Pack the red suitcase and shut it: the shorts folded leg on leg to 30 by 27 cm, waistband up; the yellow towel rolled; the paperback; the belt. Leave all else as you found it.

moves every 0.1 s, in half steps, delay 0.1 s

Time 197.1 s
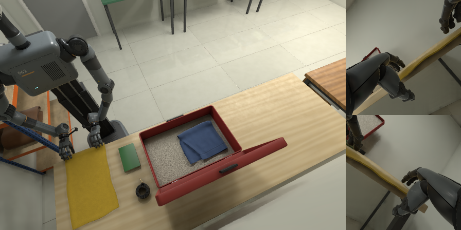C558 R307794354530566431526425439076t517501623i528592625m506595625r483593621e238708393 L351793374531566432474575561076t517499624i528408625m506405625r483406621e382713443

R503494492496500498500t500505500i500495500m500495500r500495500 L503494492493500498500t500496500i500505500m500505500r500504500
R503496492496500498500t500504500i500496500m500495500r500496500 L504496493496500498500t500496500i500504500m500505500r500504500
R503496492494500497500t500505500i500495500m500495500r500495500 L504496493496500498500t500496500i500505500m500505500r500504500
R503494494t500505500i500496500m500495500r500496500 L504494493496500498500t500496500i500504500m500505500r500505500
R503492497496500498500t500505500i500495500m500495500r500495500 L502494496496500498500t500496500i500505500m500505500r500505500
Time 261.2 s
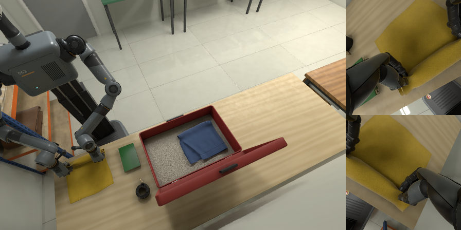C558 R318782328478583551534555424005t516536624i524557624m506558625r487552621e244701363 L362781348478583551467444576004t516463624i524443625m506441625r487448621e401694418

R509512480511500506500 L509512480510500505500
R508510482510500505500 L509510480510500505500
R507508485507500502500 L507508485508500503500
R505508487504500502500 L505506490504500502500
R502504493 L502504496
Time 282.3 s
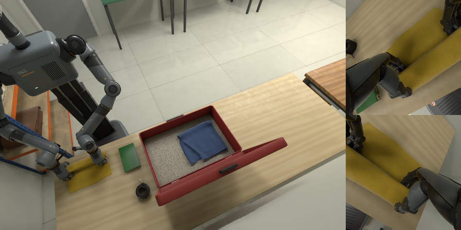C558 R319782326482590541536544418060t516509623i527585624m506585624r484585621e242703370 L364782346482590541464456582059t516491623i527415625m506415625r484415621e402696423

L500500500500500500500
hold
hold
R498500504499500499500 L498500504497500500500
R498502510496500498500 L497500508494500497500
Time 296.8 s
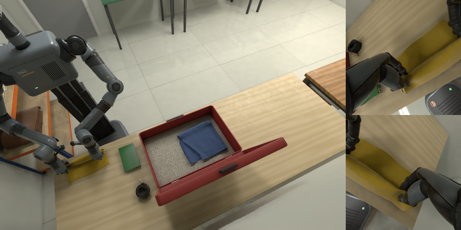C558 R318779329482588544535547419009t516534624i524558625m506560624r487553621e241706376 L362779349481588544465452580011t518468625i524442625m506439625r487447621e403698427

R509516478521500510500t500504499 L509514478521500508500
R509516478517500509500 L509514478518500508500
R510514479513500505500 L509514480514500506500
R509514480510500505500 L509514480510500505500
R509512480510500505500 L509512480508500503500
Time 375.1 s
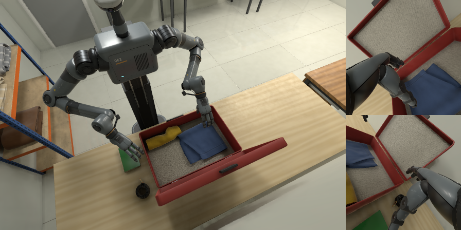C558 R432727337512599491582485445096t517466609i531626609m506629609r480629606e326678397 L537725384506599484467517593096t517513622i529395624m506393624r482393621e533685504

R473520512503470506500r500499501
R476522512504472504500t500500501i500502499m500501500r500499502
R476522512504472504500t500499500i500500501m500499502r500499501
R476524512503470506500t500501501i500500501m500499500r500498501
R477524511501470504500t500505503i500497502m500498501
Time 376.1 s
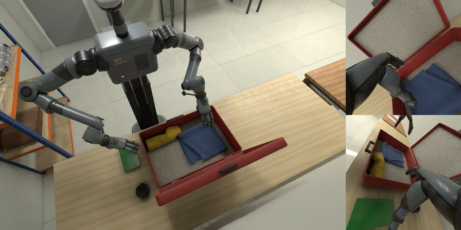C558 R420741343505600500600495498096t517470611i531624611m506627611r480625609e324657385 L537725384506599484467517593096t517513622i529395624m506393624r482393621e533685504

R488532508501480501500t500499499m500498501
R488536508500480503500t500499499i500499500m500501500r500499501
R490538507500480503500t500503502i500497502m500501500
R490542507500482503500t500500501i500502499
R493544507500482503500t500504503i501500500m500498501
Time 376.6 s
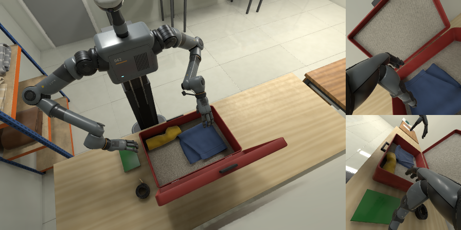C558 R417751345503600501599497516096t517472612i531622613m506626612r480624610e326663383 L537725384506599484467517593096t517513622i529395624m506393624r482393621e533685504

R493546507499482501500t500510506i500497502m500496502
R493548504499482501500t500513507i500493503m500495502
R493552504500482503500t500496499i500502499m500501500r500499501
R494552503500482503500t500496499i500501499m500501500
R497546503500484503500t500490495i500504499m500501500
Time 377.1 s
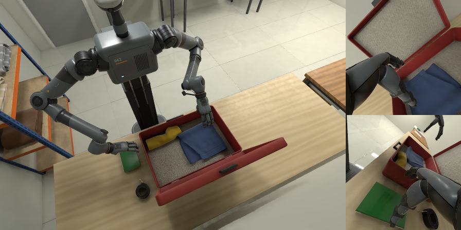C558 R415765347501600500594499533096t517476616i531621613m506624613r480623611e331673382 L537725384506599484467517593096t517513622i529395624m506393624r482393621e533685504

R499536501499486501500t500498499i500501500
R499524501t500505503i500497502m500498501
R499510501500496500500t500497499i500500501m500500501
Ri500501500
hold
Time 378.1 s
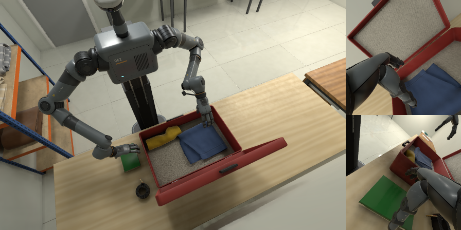C558 R415774347500600500592500539096t517472615i531621614m506623615r480622612e335679381 L537725384506599484467517593096t517513622i529395624m506393624r482393621e533685504

R500534497t500502501i500497502m500498501
R500532500t500505502i500495503m500496502r500499501
R500528500t500505503i500497502
R500524500t500500499i500501500m500499501r500499500
R500522500t500498499i500501500e509506497
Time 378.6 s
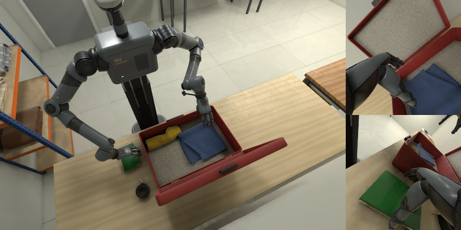C558 R414783347499600500593501538096t517478618i530616617m506618617r481620613e339684382 L537725384506599484467517593096t517513622i529395624m506393624r482393621e533685504

R500520500t500503501i500498501m500499501
R499516499t500503502i500498501
R500510500t500499499i500501500m500500501r500499501
R500508500t500498499i500499500r501493505
R500506500t500500499i500499501m500498502r500496503
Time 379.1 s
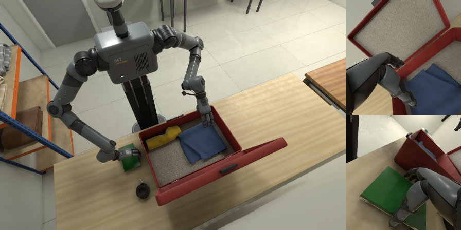C558 R414787347499600500593501538096t517477617i530616618m506618618r481618615e341686382 L537725384506599484467517593096t517513622i529395624m506393624r482393621e533685504

R500504500t500498499i500501500m500499500r500500499
Ri500502499m500500499r500503498
hold
hold
R500500500t500501500i500499501m500498501r500498501
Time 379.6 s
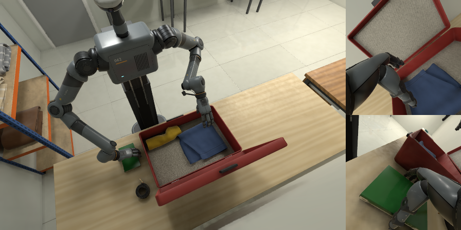C558 R414788347499600500593501538096t517476617i530617617m506618618r481618615e341686382 L537725384506599484467517593096t517513622i529395624m506393624r482393621e533685504

R501502501499502499500t500502501i500497501m500499500r500496502
Rt500512505i500492503m500496501
R501502501t500504501i500497501m500497502
Rt500508503i500497502m500499501r500497502
Rt500517505i500492503m500496501
Rt500529506i499485504m500493501
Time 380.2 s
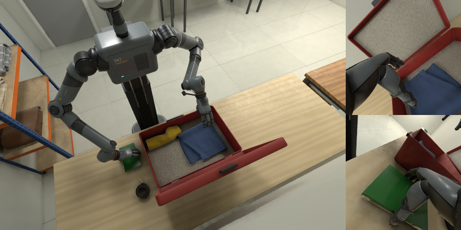C558 R415788347500600499593500537096t517482619i530611620m506614620r481613617e341686382 L537725384506599484467517593096t517513622i529395624m506393624r482393621e533685504

Ri499485504
R501500501t501528504i499481506m500492503r500493502
Ri499481506r500494502
Ri499480506
Rt502527504i499480505
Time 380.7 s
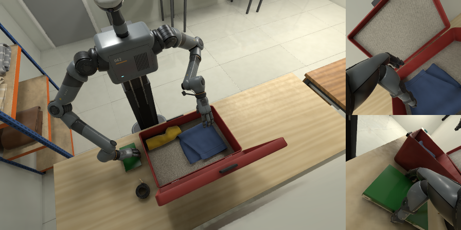C558 R415788347500600499593500537096t516487620i530610620m506610621r482611619e341686382 L537725384506599484467517593096t517513622i529395624m506393624r482393621e533685504

hold
hold
hold
hold
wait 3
R501502501501500499500
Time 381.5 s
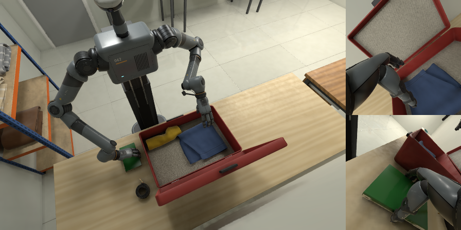C558 R415788347500600499593501537096t516487621i530611620m506611621r482612618e341686382 L537725384506599484467517593096t517513622i529395624m506393624r482393621e533685504

hold
hold
R500498500
R500496500
R500494500
R499488499500498500500
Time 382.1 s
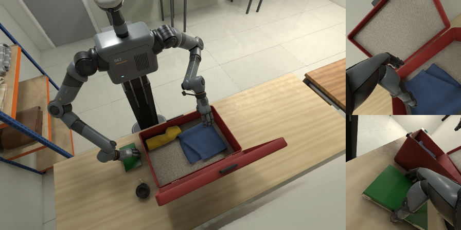C558 R415788347500600500593500537096t517487621i530611620m506611621r482611618e340686382 L537725384506599484467517593096t517513622i529395624m506393624r482393621e533685504

R496478498
R494468497t502525503i499479506r500494502
R493464498
R493462498
R493464498t500525503i498477506r500494502
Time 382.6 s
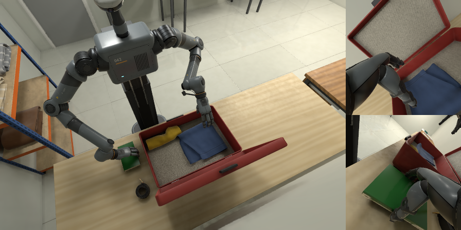C558 R413779346500600500592500538096t518488621i530612620m506611621r482611619e337681382 L537725384506599484467517593096t517513622i529395624m506393624r482393621e533685504

R493466498
R496478498
hold
Rt499524503i499477506m500492501
hold
R500496500
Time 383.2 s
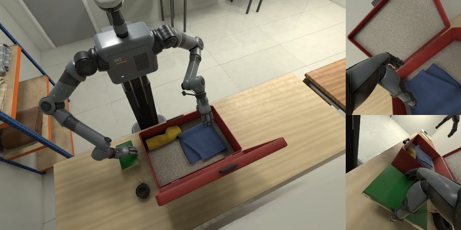C558 R412775346500600500593500538096t518488621i530612620m506611621r482611619e335678382 L537725384506599484467517593096t517513622i529395624m506393624r482393621e533685504

R500482500500502500500
R500466500500504500500t498524503i499477506r500493502
R501448499500506500500
R503434497500508500500
R506432494501510501500
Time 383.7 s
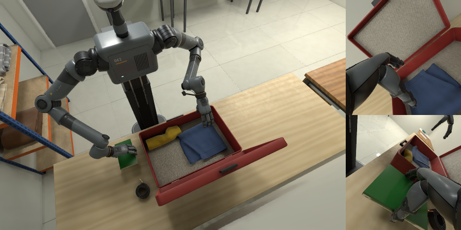C558 R413765345500600500594500534096t516487621i530612620m506611621r482611619e331672382 L537725384506599484467517593096t517513622i529395624m506393624r482393621e533685504

R507438496501510501500
R509448495500510500500
R509458492501510499500e492472494
R513466493501516499500
R517470495500522500500
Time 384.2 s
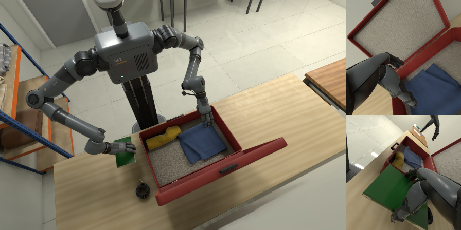C558 R415752343500600500597500523096t516487621i530612620m506611621r482611619e328664381 L537725384506599484467517593096t517513622i529395624m506393624r482393621e534685504

R524474496500526500500t500524503i499477506
R533476497500526500500
R540478498500526500500
R544478500499526501500
R548480501499526501500
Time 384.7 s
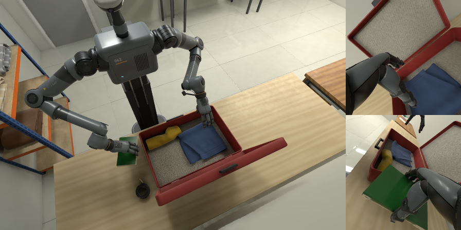C558 R425745342499600501600501496096t516487621i530612620m506611621r482611619e328665381 L537725384506599484467517593096t517513622i529395624m506393624r482393621e534685504

R552482503499526499500
R555484503499526499500
R555484503500526500500t500523503i499476506r500492503
R554486501499526499500
R554490501499526499500
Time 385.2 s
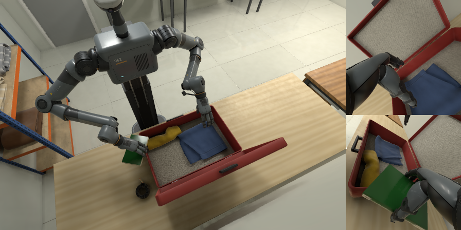C558 R439742343500600501597500475096t516487621i530612620m506611621r482611619e334678382 L537725384506599484467517593096t517513622i529395624m506393624r482393621e534685504

R549494503499526499500
R547496503500526500500i499476506r500491503
R547498503500526500500
R548500501497526500500
R549502503497526500500
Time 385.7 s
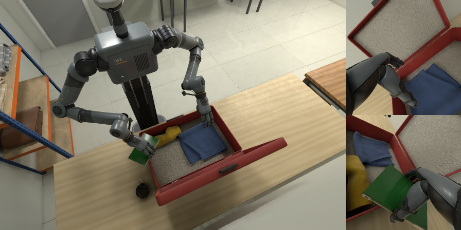C558 R452742343500600501588500452096t517487621i530612620m506611621r482611619e345693385 L537725384506599484467517593096t517513622i529395624m506393624r482393621e534685504

R552500503500524500500
R552502503500524500500
R552502503499526499500
R549506506499526499500
R548506504500526500500
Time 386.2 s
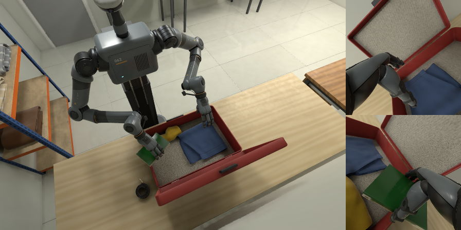C558 R466743344500600501574500432096t517487621i530612620m506611621r482611619e361704387 L537725384506599484467517593096t517513622i529395624m506393624r482393621e534685504

R547506505500526500500
R542506504499526499500
R537508504499526499500
R531508504500524500500
R524512502499522501500t500522503i498475506r500490503
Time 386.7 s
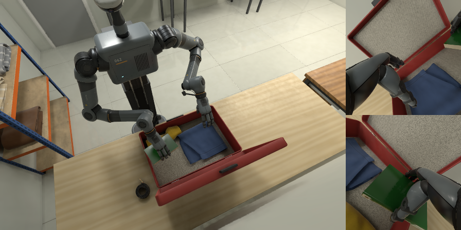C558 R478746345500600501553501415096t517487621i530612620m506611621r482611619e376709390 L537725384506599484467517593096t517513622i529395624m506393624r482393621e534685504

R518518502499520501500
R516530502500514500500
R514544503500510500500
R510558502499510499500
R508566500499510499500
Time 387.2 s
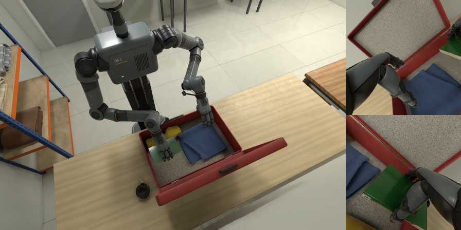C558 R481758346500600500542500409096t517487621i530611620m506611621r482611619e383711393 L537725384506599484467517593096t517513622i529395624m506393624r482393621e534685504

R506558500500508500500
R503540500
R500520500500502500500
hold
hold
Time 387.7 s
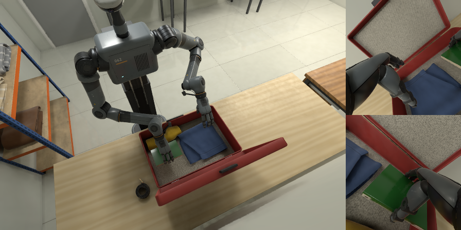C558 R482765346499600501539501408096t517487621i530611620m506611621r482611619e385712395 L537725384506599484467517593096t517513622i529395624m506393624r482393621e534685504

hold
R499514501499500499500
R497530503e497498500
R498538504t499521503i499475506r500491503
R497536503
R497536503
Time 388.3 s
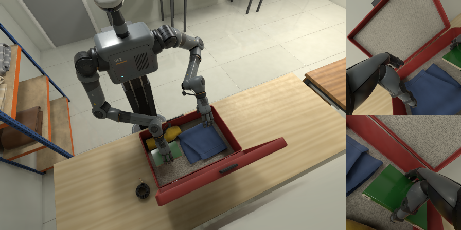C558 R482772346500600500539500408096t517487621i530611620m506611621r482611620e385712396 L537725384506599484467517593096t517513622i529395624m506393624r482393621e533685504

R497536503
R500530503499500499500i499475505m500493501r500490503
R499524501i499475505r500490503
R499520501i499475505r500490503
R499520501t498522503i499476506r500491503
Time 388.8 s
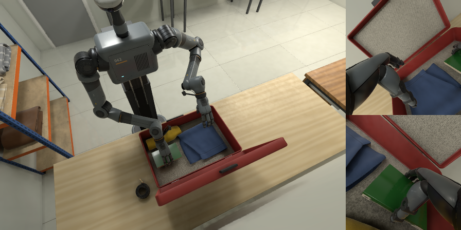C558 R481781347501600500539499408096t517486621i530610620m506610621r482610620e387712397 L537725384506599484467517593096t517513622i529395624m506393624r482393621e533685504

Ri499477506r500491503
R501502501i499477506r500490503
Ri499476505r500491502
Rt499522503i499475505r500491502
Ri499476505r500491503
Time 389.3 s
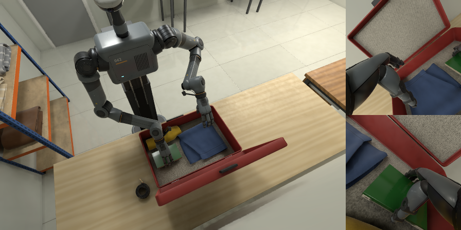C558 R481783347501600499539499408096t516486621i530610621m506610621r482610620e387712397 L537725384506599484467517593096t517513622i529395624m506393624r482393621e533685504

R499500499i499476505r500491503
R499504499i499476505r500491503
R499506499i499476505r500491503
R500504500i499476505r500491503
R500504500i499476505r500491502
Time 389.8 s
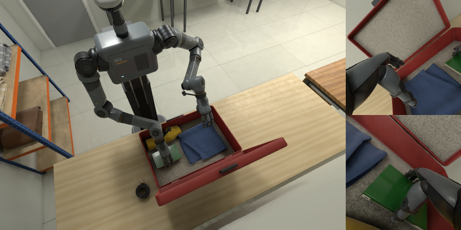C558 R481784347501600500539499408096t516486621i530610621m506610621r482610620e387712397 L537725384506599484467517593096t517513622i529395624m506393624r482393621e533685504

R499504501t500522503i499476505r500492502
R499504501i499476505r500492502
R500504500501500501500i499476505r500491503
R500506500i499476505r500491503
R500506500i499476505r500491503
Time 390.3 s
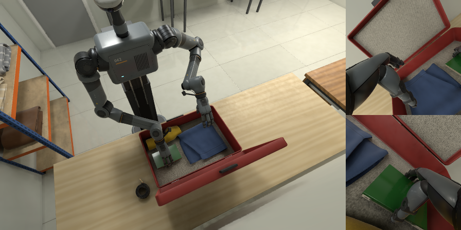C558 R481786347500600500539500408096t516486621i530610621m506610621r482610620e388712397 L537725384506599484467517593096t517513622i529395624m506393624r482393621e533685504

R500504500i499476505r500491503
R500498500i499476505r500490503
Ri499476505r499491503
Ri499476505r499491502
Ri499476505r499491502
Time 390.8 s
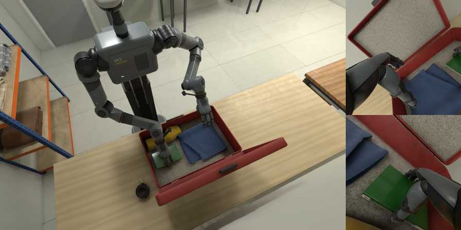C558 R481786347500600500539500408096t517486621i530611621m506610621r482610620e388712397 L537725384506599484467517593096t517513622i529395624m506393624r482393621e533685504

Ri499476506r499491503
Ri499476506r499492502
Rt500521503i499476506r499492502
Ri499475506r499491503
R500500500t500512503i499485505m500496501r500495502
Rt500502501i500497501m500499500r500499500
Rt500499500i500500499m500501500r500501500
R500500500501500499500t500500499i500501499m500502499r500502499
R500498497503500500500t500500499i500502498m500503498r500503498
R500494497510500505500i500503499m500503498r500503498
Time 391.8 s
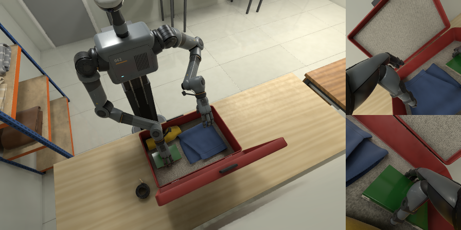C558 R481785346500600502539502408096t517483619i530612619m506613620r481613618e388712397 L537725384506599484467517593096t517513622i529395624m506393624r482393621e533685504

R502488496518500508500t500498498i500504498m500503498r500504498
R503486497522500509500t500498499i500502499m500500499e511488468
R502486496524500511500t500496498m500501500r500504497e511482456
R502484493524498511500t500496499r500502498e518484464
R502484493525498512500i500501500m500502500e523484470
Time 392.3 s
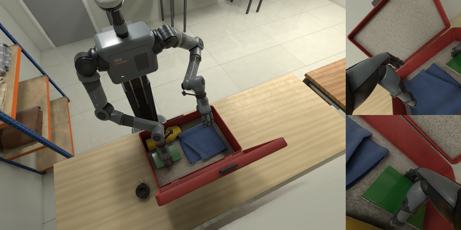C558 R481782346492598520539522410096t516479617i530615618m506615619r481617615e392709389 L537725384506599484467517593096t517513622i529395624m506393624r482393621e533685504

R503484494527500511500m500502500e527480461
R504484493527500511500e525474457
R503486492525500512500r500499500
R503488494521500510500
R500492503513500505500
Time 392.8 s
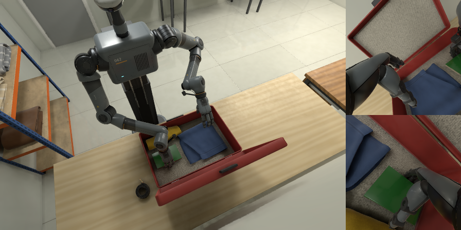C558 R482778345482589543535547419096t516477617i530616618m506617619r481617615e399704381 L537725384506599484467517593096t517513622i529395624m506393624r482393621e533685504

R495496510
R493498513
R493500513
R495502513
R495502513
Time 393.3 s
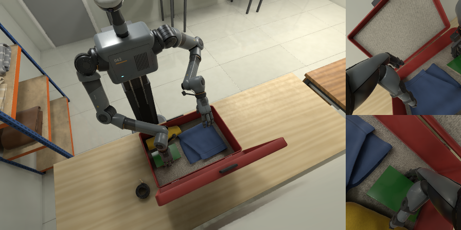C558 R480778348482588543535547419096t516477617i530616618m506617619r481617615e398705382 L537725384506599484467517593096t517513622i529395624m506393624r482393621e533685504

R495500513
R493500513
R493500513
R494500511
R495500510
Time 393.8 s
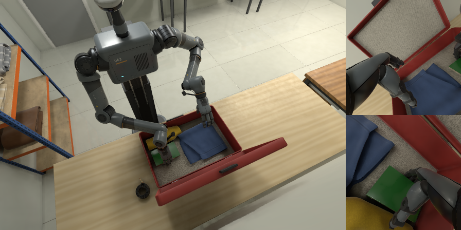C558 R479778351483588543535547419096t516477617i530616618m506617619r481617615e395706384 L537725384506599484467517593096t517513622i529395624m506393624r482393621e533685504

R495500510
R495500510
R495500510
R495500510m500499500
R495500510
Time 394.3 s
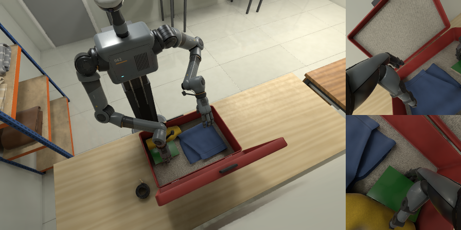C558 R478778354482588543535547419096t516477617i530616618m506617619r481617615e393707385 L537725384506599484467517593096t517513622i529395624m506393624r482393621e533685504

R495500510
R495500510
R495500510
R495500510
R495500510
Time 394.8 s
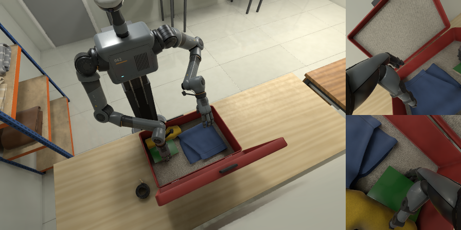C558 R477778356483588543535547419096t516477617i530616618m506617618r481617615e392708386 L537725384506599484467517593096t517513622i529395624m506393624r482393621e533685504

R497500508
hold
Rm500499501
R499500501
hold
R500496500499500501500
R503484494497500500500
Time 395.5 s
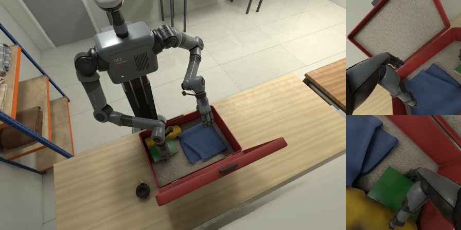C558 R476777357482589543535546419096t516477617i530616618m506617619r481617615e391708387 L537725384506599484467517593096t517513622i529395624m506393624r482393621e533685504

R506470489493498498500i500499500m500498501
R506454483489496497500m500499500
R505440482487496495500t501499500i500498501m500499500r500499501e483494483
R500432483486494494500t500503502i500497502m500498501
R498430483486492494500t500502501i500499501m500499501r500498501
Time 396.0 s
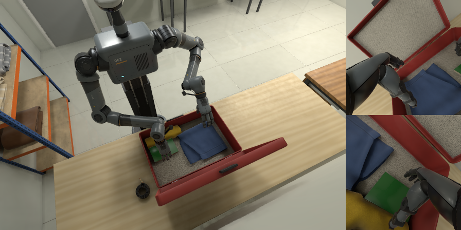C558 R478765353484593533539537416096t517477617i530614619m506615620r481616616e388707384 L537725384506599484467517593096t517513622i529395624m506393624r482393621e533685504

R496428484487490493500t500506502i500497501m500498500
R493428484486490491500t500496498i500499501m500499501
R491436481485492493500t500500499r500499501
R491446481486492494500t500502501i500497501m500499501r500498502
R489460480487492493500t500498499i500499500r500500501
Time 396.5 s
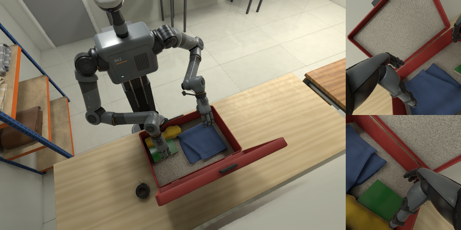C558 R476746347489598518549521415096t517480618i530611621m506613621r481614617e381705381 L537725384506599484467517593096t517513622i529395624m506393624r482393621e534685504

R485472476487490493500t500503501i500499500m500498501r500498501
R482482470490488493500t500506502i500498501r500498501
R477490464492486494500t500498499i500501500m500500501
R469492458493486493500t500501501i500500501m500499501r500498501e454480489
R462492454492486491500t500505501i500499500m500498500r500498501e448478489
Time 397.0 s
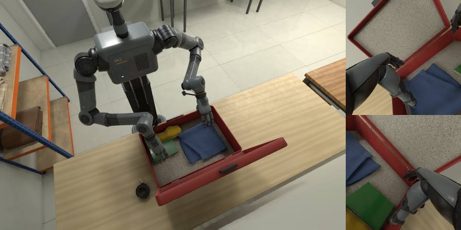C558 R470742337495600508560510421096t517481619i530611621m506612622r482611619e372702378 L537725384506599484467517593096t517513622i529395624m506393624r482393621e533685504

R457492449492486491500t500502501i500498501m500498501
R455494446490486493500t500503501i500497501r500498501
R453494445490486493500t500509503i500494503m500497501
R453496445492486491500t500502501i500498501m500498501r500498501
R453496445492486491500t500504502i500498501m500497501
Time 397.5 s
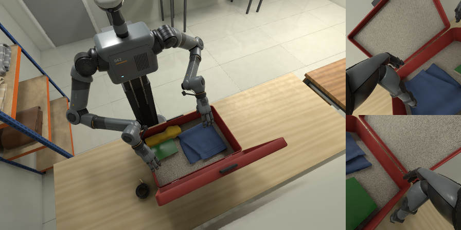C558 R458741322502600500571499429096t517489622i529606623m506608624r482609620e358696377 L537725384506599484467517593096t517513622i529395624m506393624r482393621e533685504

R456498448492486494500t500495499i500502500m500500501
R459498451492484494500t500501500i500499500m500499500r500499501
R464498454492486491500t500511503i500493503m500496501
R469504458493488493500t500501500i501500500m500499500
R474512461494490494500t500496499
